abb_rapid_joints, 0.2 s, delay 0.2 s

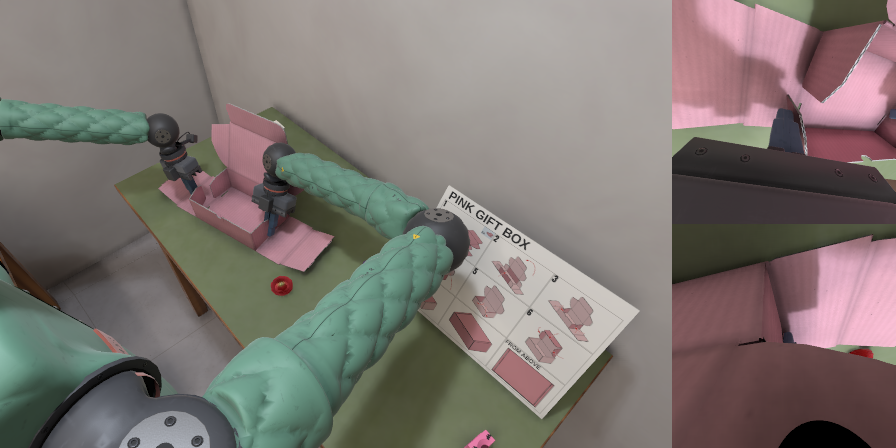R joints 75 12 -99 85 -81 83 -106, 662 151 23, -41 2 -91, -3 -100 0, 3. L joints 75 70 -99 109 90 -62 33, 657 410 44, -3 -25 -97, -4 -97 25, 0. Torso joints 740. Base. Camera 90 -420 959, 55 34 -76, 51 -86 -2
T_ROB_R: MoveAbsJ [74.5,11.7,-98.8,84.7,-80.9,82.7,-106.5], vmax, fine, tool0;
T_ROB_R: g_MoveTo 2.6;
T_ROB_L: MoveAbsJ [75.2,70.1,-98.8,108.7,90.4,-62.4,33.2], vmax, fine, tool0;
T_ROB_L: g_MoveTo 0.0;
Set_torso [739.6];
Set_base [0.0,0.0,0.0];

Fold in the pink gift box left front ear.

T_ROB_R: MoveAbsJ [73.8,11.3,-98.8,83.5,-79.5,83.7,-107.3], vmax, fine, tool0;
T_ROB_R: g_MoveTo 0.0;
T_ROB_L: MoveAbsJ [74.1,64.7,-98.9,108.6,89.6,-64.1,39.0], vmax, fine, tool0;
Set_torso [738.6];
